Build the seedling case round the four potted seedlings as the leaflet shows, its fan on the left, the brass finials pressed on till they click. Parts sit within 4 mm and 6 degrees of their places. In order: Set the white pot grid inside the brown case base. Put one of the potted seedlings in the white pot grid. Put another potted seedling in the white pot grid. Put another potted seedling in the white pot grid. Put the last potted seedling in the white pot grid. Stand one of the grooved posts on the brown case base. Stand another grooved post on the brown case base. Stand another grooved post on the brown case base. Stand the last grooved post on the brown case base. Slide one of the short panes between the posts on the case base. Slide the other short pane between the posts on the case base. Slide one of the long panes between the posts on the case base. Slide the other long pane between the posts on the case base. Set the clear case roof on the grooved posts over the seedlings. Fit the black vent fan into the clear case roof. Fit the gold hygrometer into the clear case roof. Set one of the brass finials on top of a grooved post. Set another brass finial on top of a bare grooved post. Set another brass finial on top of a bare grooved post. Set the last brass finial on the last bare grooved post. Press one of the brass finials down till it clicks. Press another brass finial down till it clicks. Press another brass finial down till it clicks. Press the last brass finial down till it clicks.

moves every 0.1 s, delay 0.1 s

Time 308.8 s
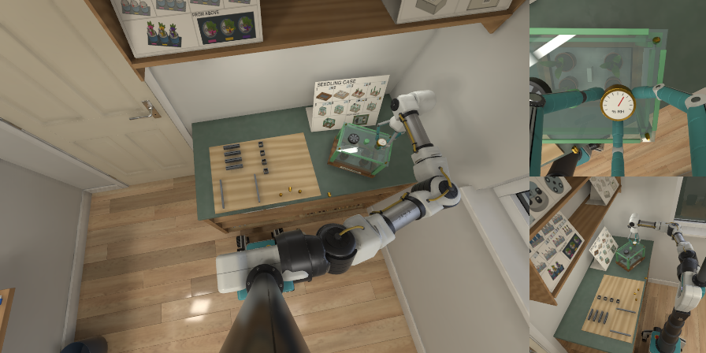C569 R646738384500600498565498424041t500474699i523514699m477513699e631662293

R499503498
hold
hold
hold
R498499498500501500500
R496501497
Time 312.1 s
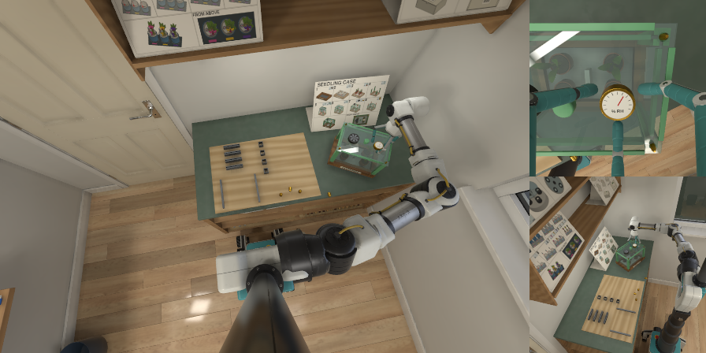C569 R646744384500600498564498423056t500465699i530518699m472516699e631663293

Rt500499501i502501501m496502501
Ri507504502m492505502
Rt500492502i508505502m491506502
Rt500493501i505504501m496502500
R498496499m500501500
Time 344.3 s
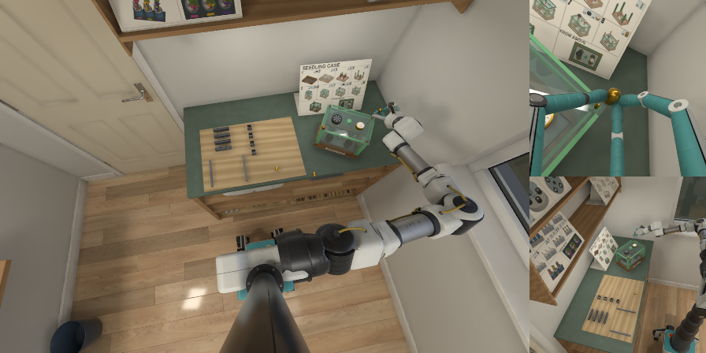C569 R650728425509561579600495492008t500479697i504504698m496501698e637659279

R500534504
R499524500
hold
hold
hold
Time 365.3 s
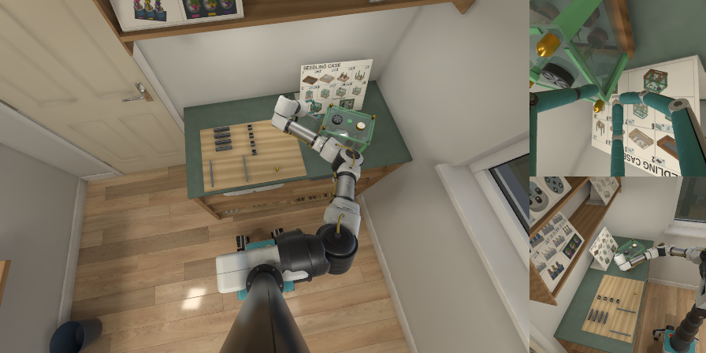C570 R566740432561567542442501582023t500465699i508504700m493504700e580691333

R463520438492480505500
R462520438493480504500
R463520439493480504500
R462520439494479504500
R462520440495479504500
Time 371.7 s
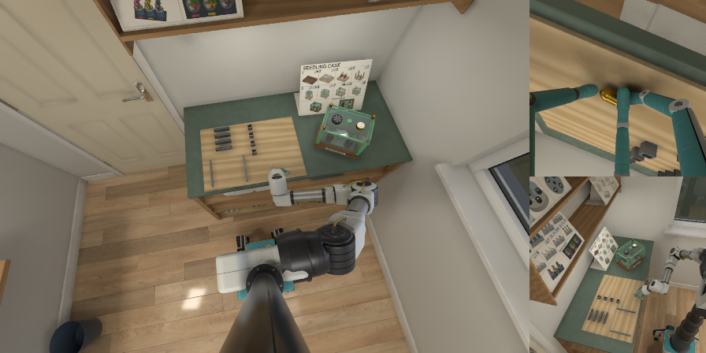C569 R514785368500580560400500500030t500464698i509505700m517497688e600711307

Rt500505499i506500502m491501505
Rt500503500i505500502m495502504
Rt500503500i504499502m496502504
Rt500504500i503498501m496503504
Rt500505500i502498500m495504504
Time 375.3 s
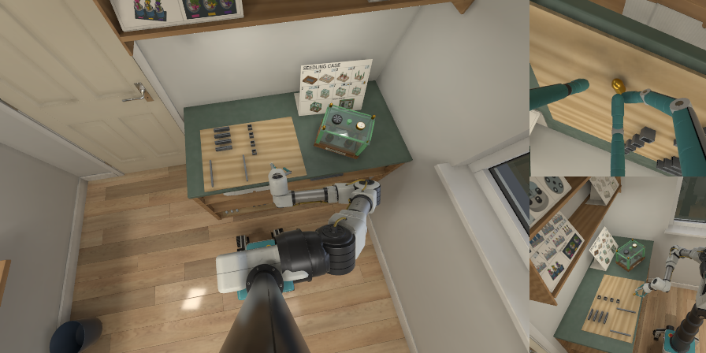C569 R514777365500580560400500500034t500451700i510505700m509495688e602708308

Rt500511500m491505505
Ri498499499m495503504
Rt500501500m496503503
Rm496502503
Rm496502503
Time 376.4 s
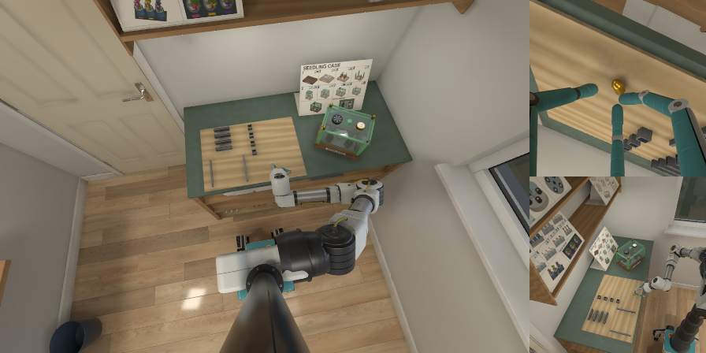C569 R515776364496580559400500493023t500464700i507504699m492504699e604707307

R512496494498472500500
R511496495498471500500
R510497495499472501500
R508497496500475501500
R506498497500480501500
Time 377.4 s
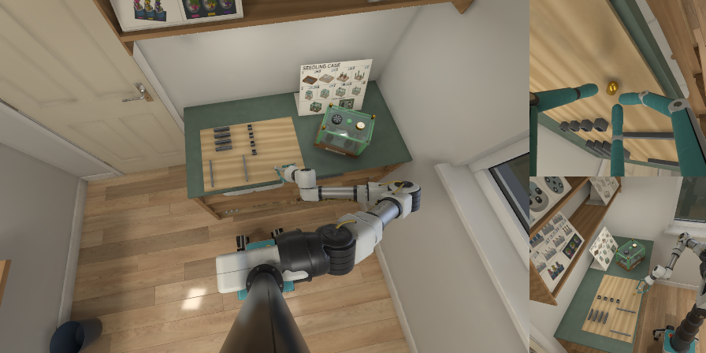C569 R518776362462581545424500435023t500464700i507504699m492504699e623686298

hold
R497503502501495501500
hold
R499499499
R499499499500500500500
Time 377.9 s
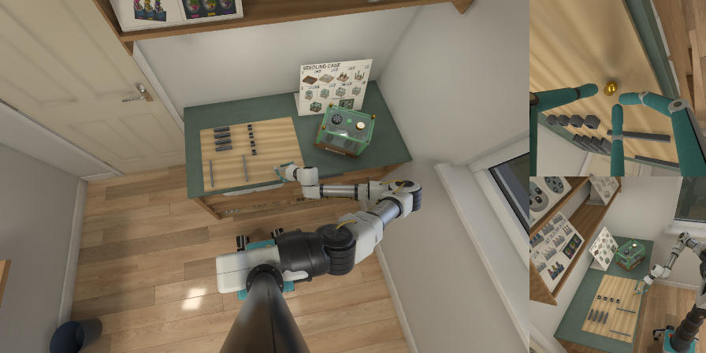C569 R516779363456580542431500428023t500464700i507504699m492504699e624685299

hold
R497503501
R493511505500498499500
R490517508500497499500
R489519510
R491515507
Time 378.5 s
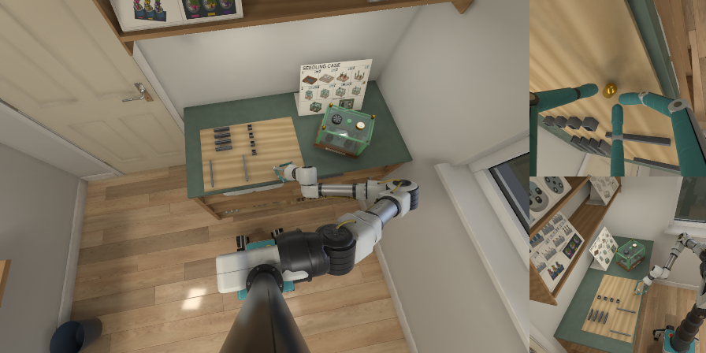C569 R514782365456580541432500427023t500464700i507504699m492504699e621688301

hold
R497503501
Re500496503
hold
hold
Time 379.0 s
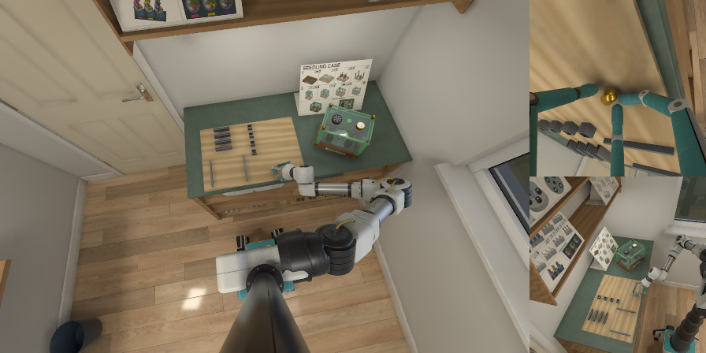C569 R513786367456580541433500426023t500464700i507504699m492504699e619690303

hold
hold
Rt500509500i496498498m505498498
Rt500510499
Rt500515497m504498499
Rt500515496
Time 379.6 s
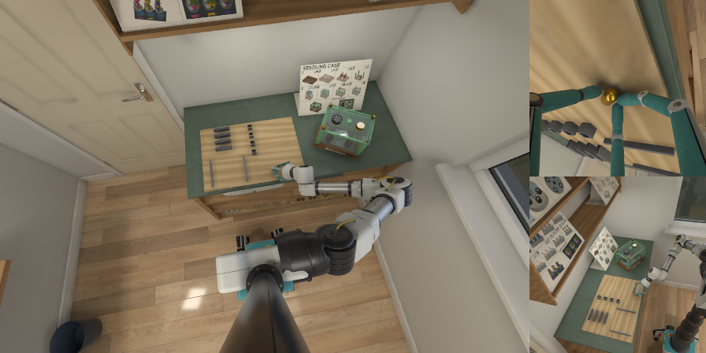C569 R513786367456580541433500426014t500472700i505503698m495503698e619689303

Rt500514496
Rt500514496i495495499
Rt500514496i493491498m504496498
Rt500514496i494487497m505492497
Rt500514495i493484494m507489495
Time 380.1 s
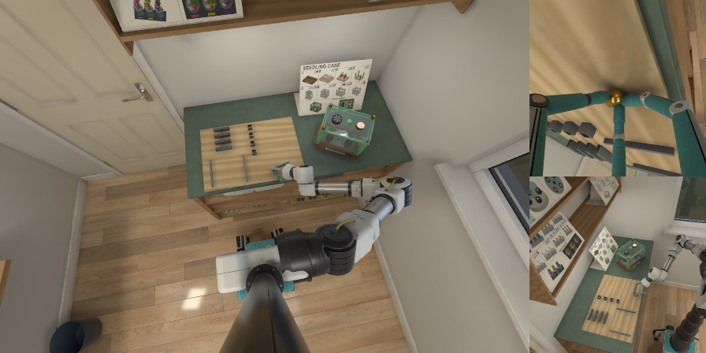C569 R513786367456580541433500426010t500482697i506507700m495505699e619689303

Ri493484495m507487495
Rm507485494
hold
hold
R498491507
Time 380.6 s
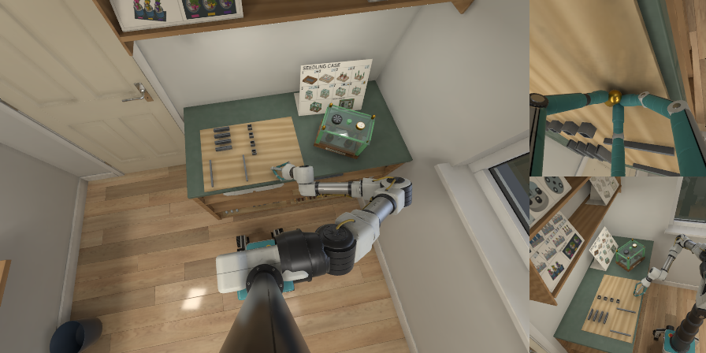C569 R513786367456580541433500426009t500481697i505505700m496503698e619689303

R497483517
R496471529500500499500
R498465535500499498500
R506465530501499496500
R516471521502498494500
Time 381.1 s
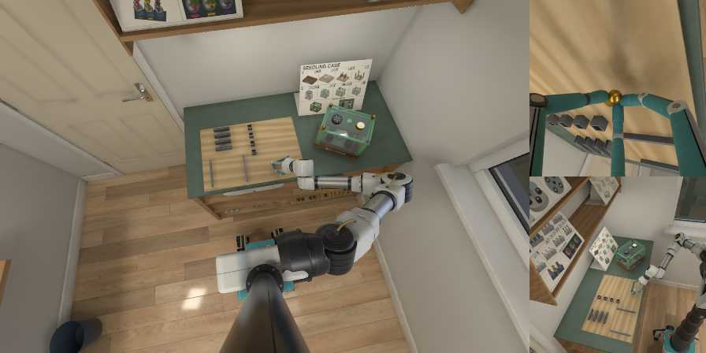C569 R512777376457580540433501426009t500480697i505505700m496503698e618683308

R526477511503497491500
R534480505504496488500
R538480503505494484500
R542480502505493481500
R544479502505491478500
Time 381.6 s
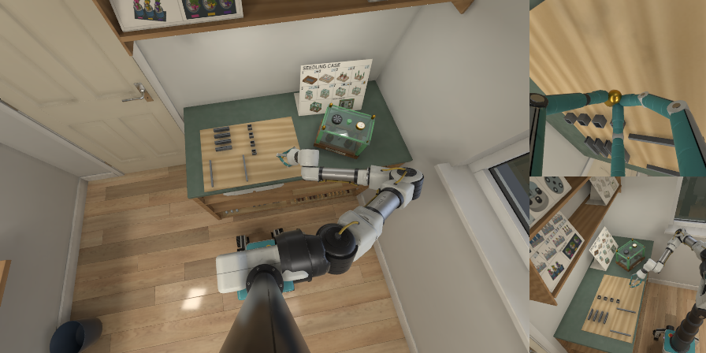C569 R525769381467584543438515423009t500480697i505505700m496503698e622674306

R544479502504491477500
R544479501504491477500
R544479501503491477500
R545479502502490477500
R545479502501490476500
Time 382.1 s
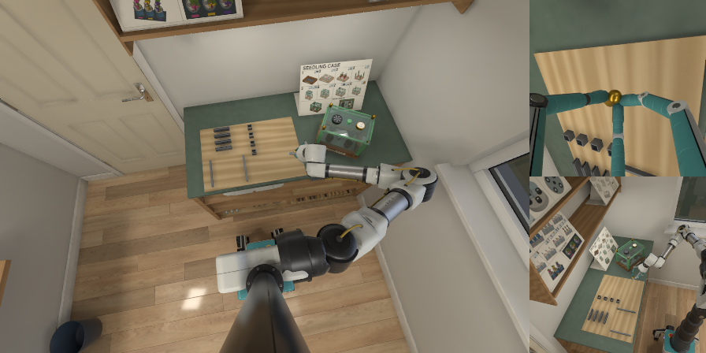C569 R544761382488589545456536417009t500480697i505505700m496503698e626667303

R544480502500490476500
R544480502500490476500
R544480503499491476500e505487495
R544480502498491476500
R545479503497491476500
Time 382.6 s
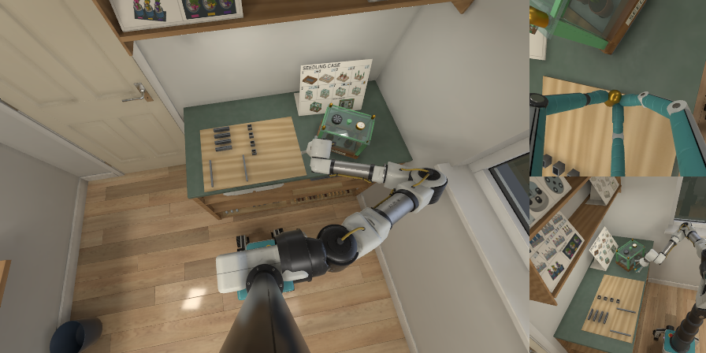C569 R562755383508589545480546413009t500480697i505505700m496503698e628663301

R545480503496491477500
R545480503495491477500
R544481502495491477500
R544480503494491477500
R544481503493492477500
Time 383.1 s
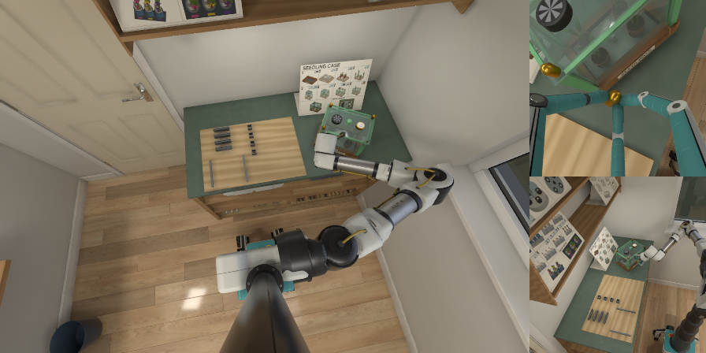C569 R584746385533584543508542410009t500480697i505505700m496503698e629660300

R545481503492492477500
R545481503491492477500
R544480503491493477500
R545480503490493478500
R544481503489494478500e500494501
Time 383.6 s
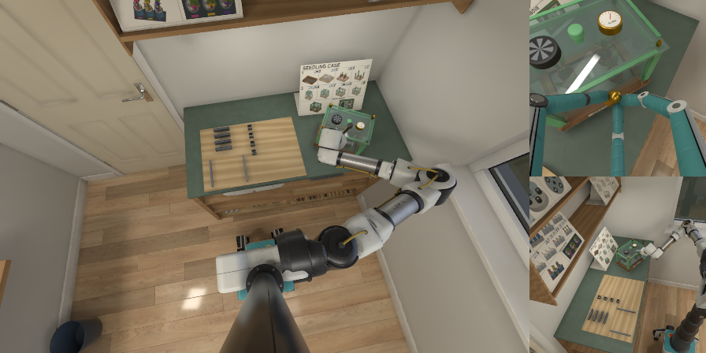C569 R602739387551577539528528408009t500480697i505505700m496503698e629659299

R545481503489494478500
R545481503489495479500
R545481503489495481500
R542484502491497485500
R535488501493498489500
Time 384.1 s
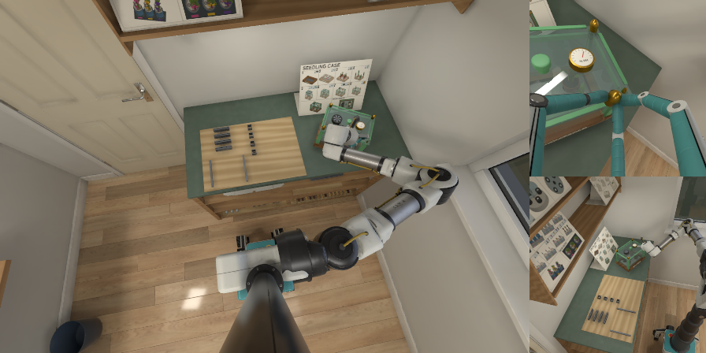C569 R621731388569565533540504408009t500480697i505505700m496503698e629657299

R527501501496499493500
R520514501497499495500
R512525500
R506529499499499498500
R501522498
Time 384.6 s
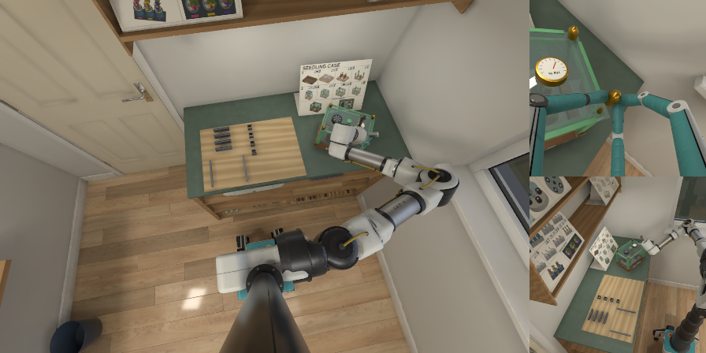C569 R633734389575559530542492410009t500480697i505505700m496503698e629659299

R500512498
hold
hold
hold
hold
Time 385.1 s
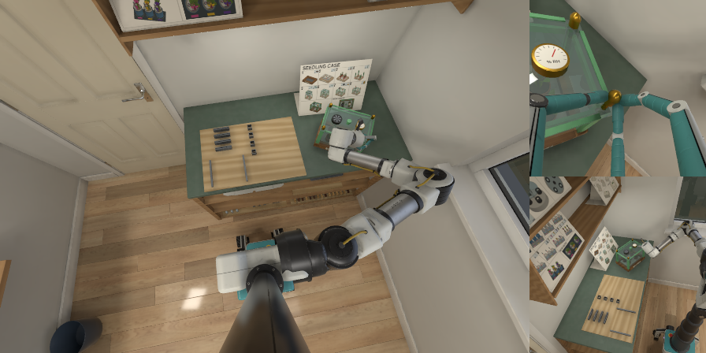C569 R634739389575558530542492410009t500480697i505505700m496503698e629660299

R499499498
R499500497
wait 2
R498500498
R498502498
R499504499
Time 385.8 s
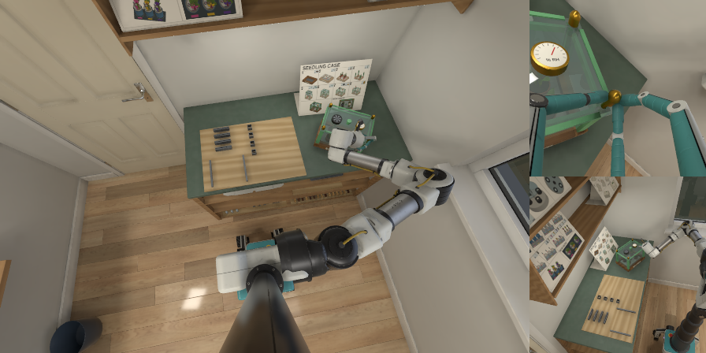C569 R634739388575558530542492410009t500480697i505505700m496503698e629660299

R499505499
R499506499
R499506499
R499505499
hold
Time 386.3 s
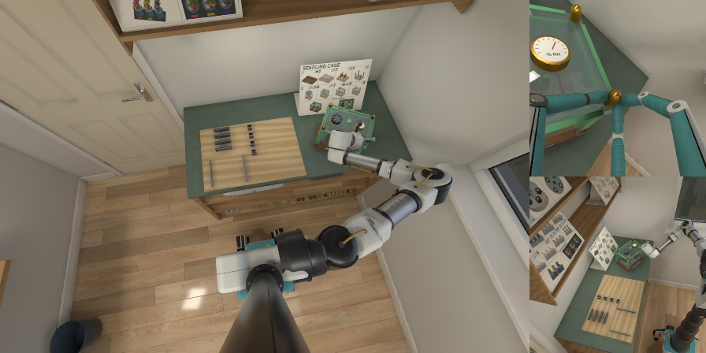C569 R634742388575558530542492410009t500480697i505505700m496503698e628661300

hold
hold
hold
Rt500491500i504502500m493504500
Rt500492500i505503500m494503499
Rt500491500i507504500
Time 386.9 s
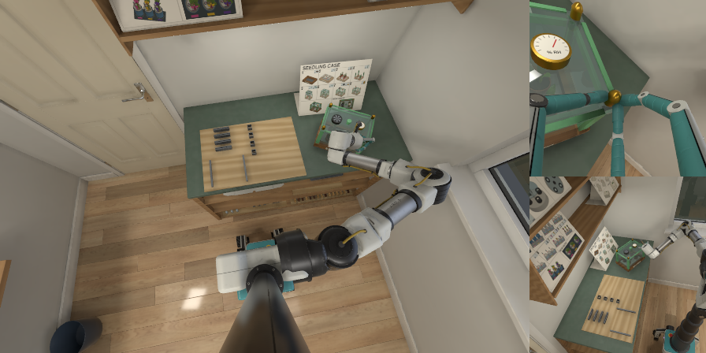C569 R634743388575558530542492410010t500479697i505505700m495503698e628661300

Rt500491500i503502500m498502500
Rt500496500i498499500m499501501
Rt500499500m501500502
Rt500502500i497498500m502499502
Rm503498501
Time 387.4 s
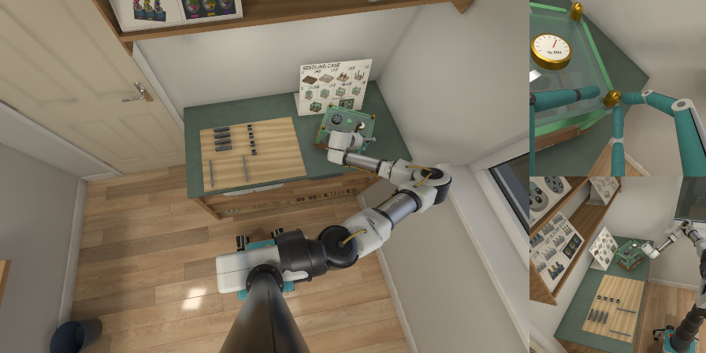C569 R634743388575558530542492410024t500468697i509507700m491506698e628661300

Rm502498501
Rm500499500
Rm499500499
Rm498501499
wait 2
R494493494
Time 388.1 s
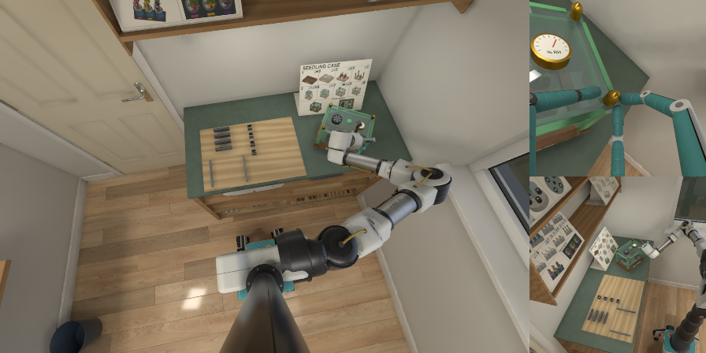C569 R634743388575558530542492410021t500469697i508506700m492505698e628661300

R489487491
R486483488t500500501
R486482487t500498502i501500500
R490487490t500497502m499500501
R494492494t500497502
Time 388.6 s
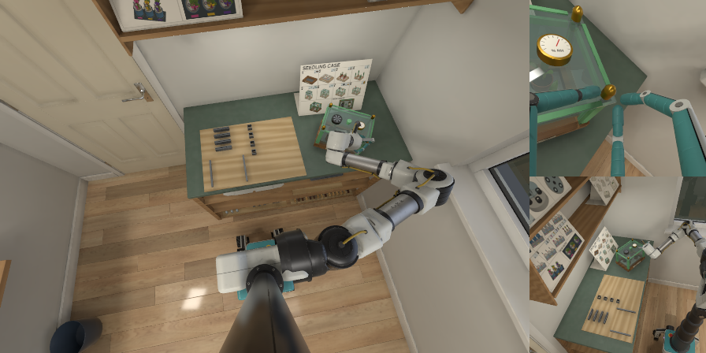C569 R630738385575558530543492410022t500468698i508506700m492505698e629660299

Rt500498501
Ri501499500
Rt500499500
hold
R499496499501501503500t500505500i495497500m504498500
R500491499502504508500t500505500
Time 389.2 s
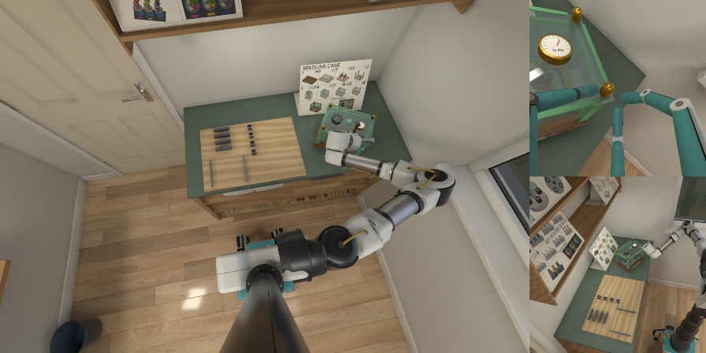C569 R629737384575558530542492410025t500465699i509505700m491505699e629660299

R501486499503507514500t500505500i495497500m504498500
R501483499504509518500t500505500i496498500m504498500
R501484500504510519500t500505500m504498500
R501488500503509517500t500505500
R502491502503509516500t500505500
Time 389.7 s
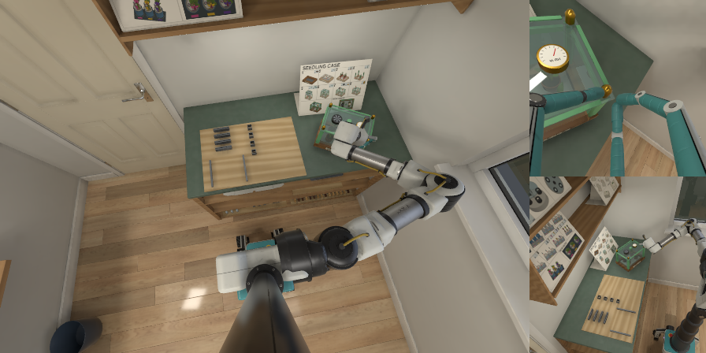C569 R629734384565571526533504406012t500474699i505502701m495502700e632657294

R504492504502510516500t500505500
R506492506502512519500t500505500
R508491508502515522500t500505500
R510491509502518525500t500505500
R510491510501520526500t500505500
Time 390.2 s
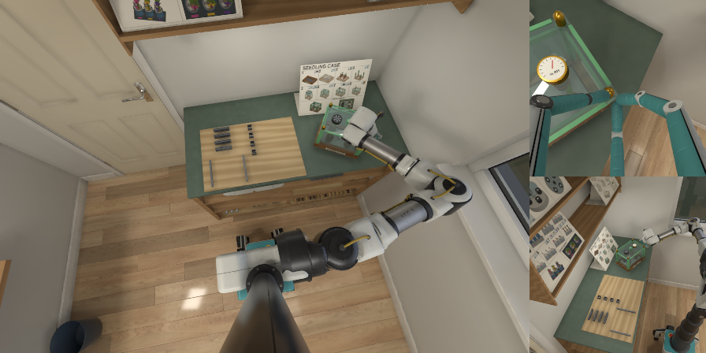C569 R630732386548586518515512402007t500482699i505502701m495502701e633655291

R510490511500520526500t500505500
R509491511498520525500t500505500
R508492509498518522500t500505500
R506494507498515518500t500505500
R505496505497513515500t500505500
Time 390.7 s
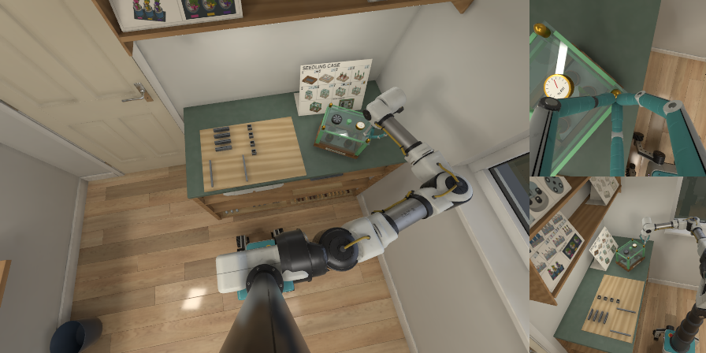C569 R633730390520598507484511402001t500490699i505502701m495502701e632653293

R503500502497512514500t500505500
R502505501497511512500t500505500
R501512499497510511500t500503498i493497497m507496497
R501512499497508508500t500505497i492495496m509495496
R500508499t500505498
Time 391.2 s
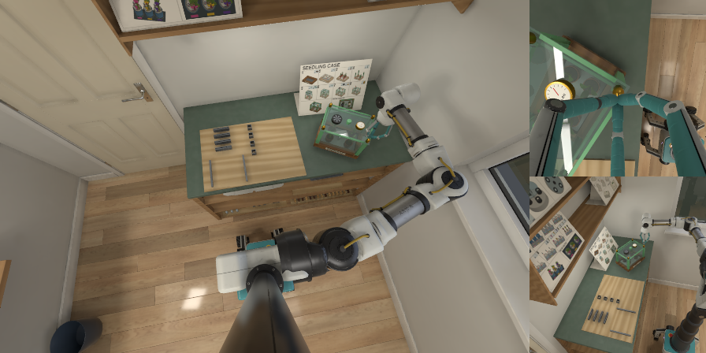C569 R633733391503600501467502406000t500493700i505502701m495503701e630653297

hold
Ri492496497
hold
hold
R500502498m507496497
R500505497i493496497
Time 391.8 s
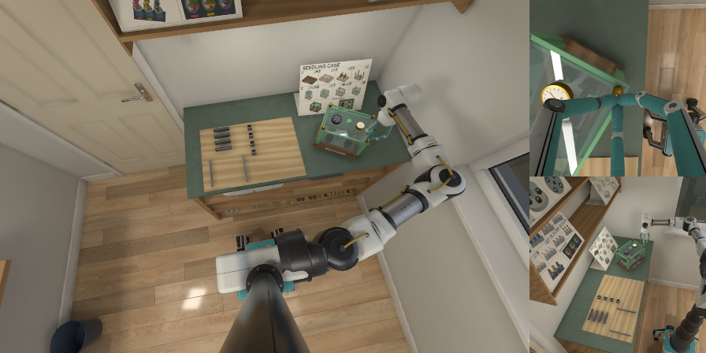C569 R633735391500600500464500407000t500494700i505502700m495502700e629653298

R500508497
R500509497
R499510498
R499510498
R499511498t500508497i487493495m512493495e498497506
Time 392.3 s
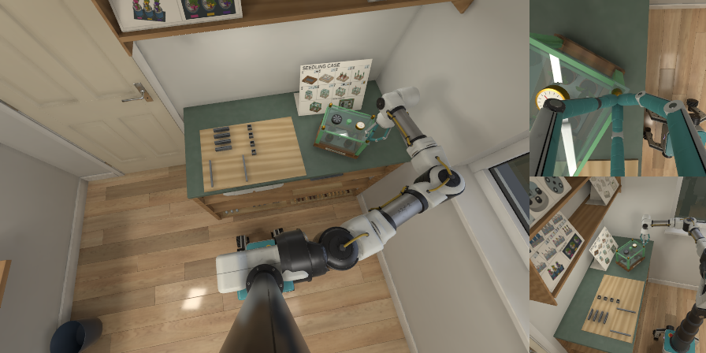C569 R633738391500600500464500407000t500494700i505502700m495502700e629654298

R499513499
R500514499
hold
hold
hold
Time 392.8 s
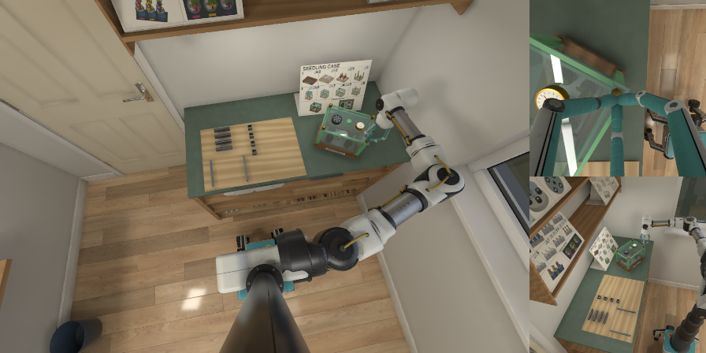C569 R635739392501600501464501407000t500493699i505501700m495502700e630653301

R500502499
R500490499
R500474499
R498459499
R491457499t500509497m513493495
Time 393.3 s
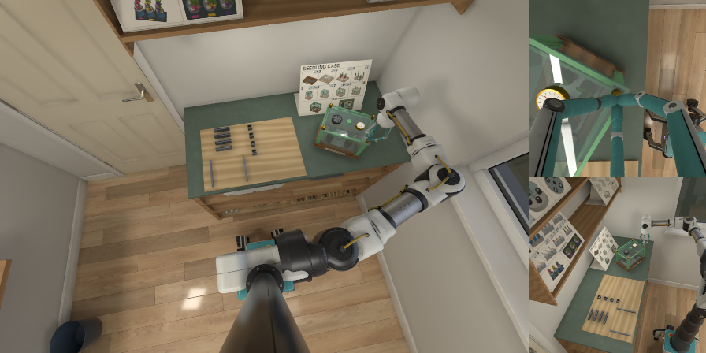C569 R634737391500600499464500407000t500494699i504502700m496502700e629653299

R484467501t500510497i486493494m514493494
R474481506t500511496i485492493m515492493
R465490511t500512495i483491492m517491492
R453495515t500512495i482490491m518490492e487495521
R444496518t500513495i481489491m519489491
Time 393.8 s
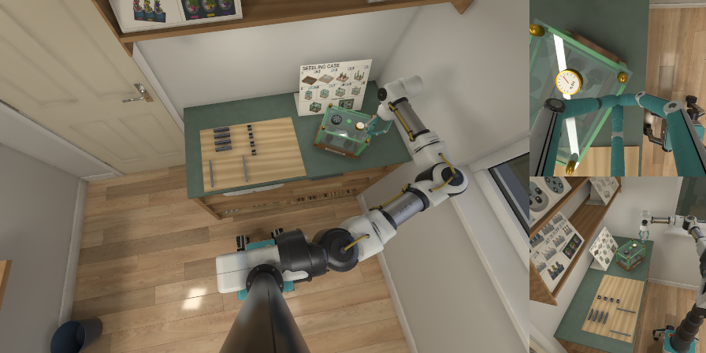C569 R627726393500600500464500407000t500495699i504502700m496502700e628651300

R437496521t500506498i490495496m510494496
R435496522t500503499i493496497m507496497
R434497522
R434498522i493496497m507496497
R436497521e472497533
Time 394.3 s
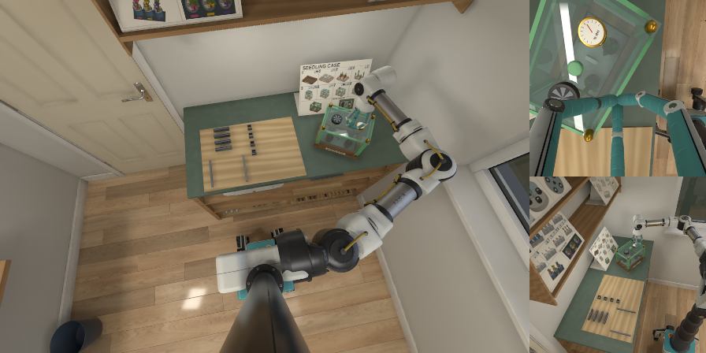C570 R604724401500600500464500407000t500494699i505502700m495502700e621648310

R439497520e471494531
R449498516i493496497
R460500512m506496497
R474509508
R484520504
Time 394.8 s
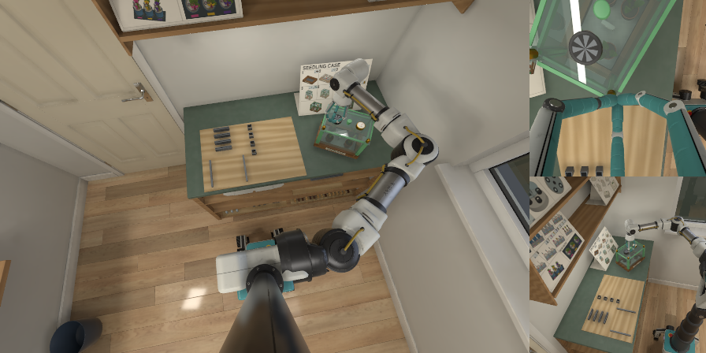C570 R582724409500600499464500407000t500494699i505502700m495502700e611646321

R491527501i494496497
R496529500
R498520499
R498511498
hold
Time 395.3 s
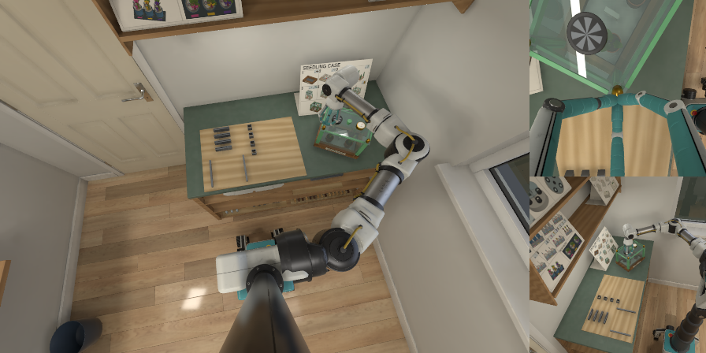C570 R578734411500600499464500407000t500494699i505502700m495502700e609650324

R499500498
hold
hold
R499502499t500504498
R499505498
